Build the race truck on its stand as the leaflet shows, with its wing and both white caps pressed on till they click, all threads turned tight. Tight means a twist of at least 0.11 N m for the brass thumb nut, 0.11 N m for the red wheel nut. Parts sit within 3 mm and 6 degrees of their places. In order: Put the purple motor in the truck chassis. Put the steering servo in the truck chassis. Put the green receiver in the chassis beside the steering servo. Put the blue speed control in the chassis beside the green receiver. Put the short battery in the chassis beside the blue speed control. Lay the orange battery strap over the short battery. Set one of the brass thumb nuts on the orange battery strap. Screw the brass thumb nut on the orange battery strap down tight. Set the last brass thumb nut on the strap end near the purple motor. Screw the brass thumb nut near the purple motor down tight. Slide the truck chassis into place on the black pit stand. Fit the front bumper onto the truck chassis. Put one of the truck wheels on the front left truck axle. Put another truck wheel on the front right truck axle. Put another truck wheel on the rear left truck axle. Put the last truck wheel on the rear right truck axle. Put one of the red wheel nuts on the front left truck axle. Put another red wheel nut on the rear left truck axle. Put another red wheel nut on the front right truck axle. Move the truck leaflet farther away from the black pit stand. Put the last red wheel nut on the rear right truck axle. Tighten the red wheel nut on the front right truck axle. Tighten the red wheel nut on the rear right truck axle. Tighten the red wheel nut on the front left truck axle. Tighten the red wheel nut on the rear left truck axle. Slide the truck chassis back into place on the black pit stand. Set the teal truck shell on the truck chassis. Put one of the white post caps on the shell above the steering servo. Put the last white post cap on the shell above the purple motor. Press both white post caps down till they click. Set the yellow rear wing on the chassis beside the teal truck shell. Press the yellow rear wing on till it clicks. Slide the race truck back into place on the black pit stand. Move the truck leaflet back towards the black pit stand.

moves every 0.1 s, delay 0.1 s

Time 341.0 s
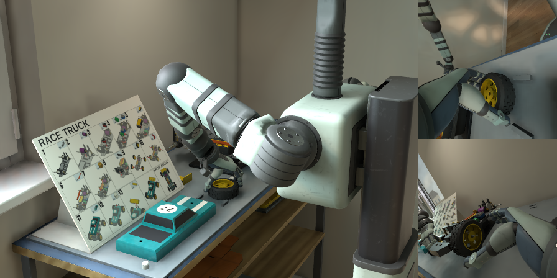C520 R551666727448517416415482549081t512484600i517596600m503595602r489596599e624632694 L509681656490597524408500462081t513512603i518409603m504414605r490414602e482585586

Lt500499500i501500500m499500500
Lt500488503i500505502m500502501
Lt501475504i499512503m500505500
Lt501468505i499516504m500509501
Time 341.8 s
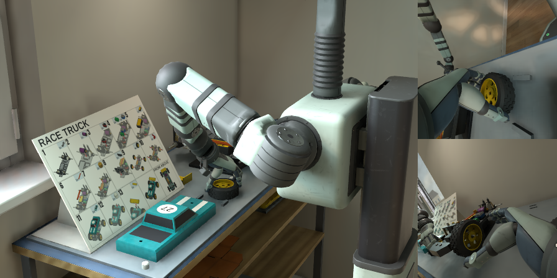C520 R551666727448517416415482549081t512484600i517596600m503595602r489596599e624632694 L509680656490597524408500462081t513508604i517411604m503413606r490416602e482585585

L501476499
L500472498
L500474498
L500484499
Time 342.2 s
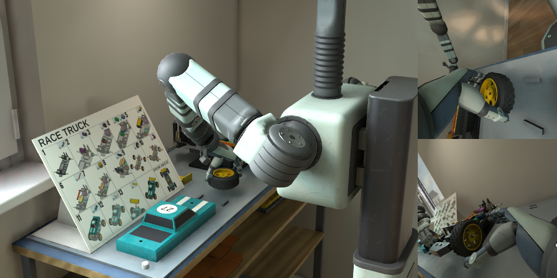C520 R551666727448517416415482549081t512484600i517596600m503595602r489596599e624632694 L509670655490596524408500462081t513508604i518412604m503414605r490416602e483578582

L501493499
hold
Lt500474502m501512500
L500498499500500499500
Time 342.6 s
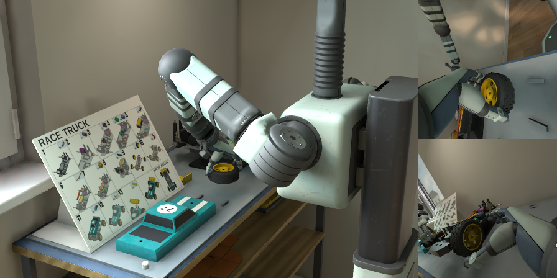C520 R551666727448517416415482549081t512484600i517596600m503595602r489596599e624632694 L509668656490597524408500462081t513508604i518412604m503414605r490416602e484577582

L500490499498497497500
L501481500495493495500
L501471502493489493500e497494492
L501467502492487491500
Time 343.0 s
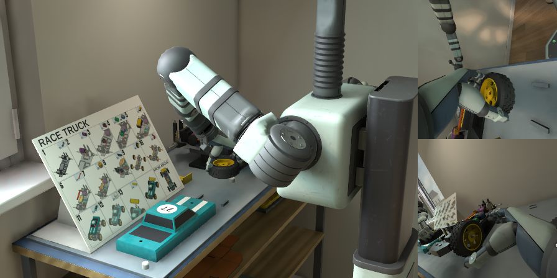C520 R551666727448517416415482549081t512484600i517596600m503595602r489596599e624632694 L509662656494598517411503454081t513508604i518412604m503414605r490416602e483575579

L500467502491487490500
L501471502490487489500
L501477502490486490500
L501483502490486490500
